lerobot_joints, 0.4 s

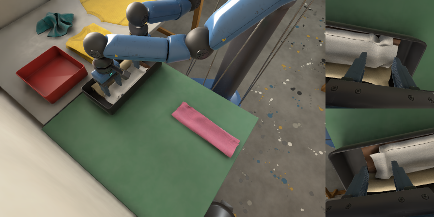R joints -23 6 107 0 -110 85, 440 -62 867, 4 1 -100, 88 47 4, 51. L joints -21 34 65 0 -99 -42, 597 22 868, 0 0 -100, 89 46 1, 56. Torso joints 696. Base. Camera 600 497 1503, -21 -42 -88, -91 42 1
{"right_j1.pos": -23.3, "right_j2.pos": 5.9, "right_j3.pos": 106.6, "right_j4.pos": -0.1, "right_j5.pos": -110.1, "right_j6.pos": 85.2, "right_grip.pos": 54, "left_j1.pos": -20.7, "left_j2.pos": 33.6, "left_j3.pos": 65.2, "left_j4.pos": -0.2, "left_j5.pos": -98.6, "left_j6.pos": -41.7, "left_grip.pos": 59, "t1.pos": 696.3, "forward.pos": 0.0, "left.pos": 0.0, "turn_left.pos": 0.0}

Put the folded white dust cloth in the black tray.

{"right_j1.pos": -23.2, "right_j2.pos": 5.7, "right_j3.pos": 107.5, "right_j4.pos": 0.1, "right_j5.pos": -110.0, "right_j6.pos": 85.0, "right_grip.pos": 54, "left_j1.pos": -20.7, "left_j2.pos": 33.8, "left_j3.pos": 65.5, "left_j4.pos": 0.0, "left_j5.pos": -99.5, "left_j6.pos": -41.3, "left_grip.pos": 59, "t1.pos": 696.3, "forward.pos": 0.0, "left.pos": 0.1, "turn_left.pos": 0.0}
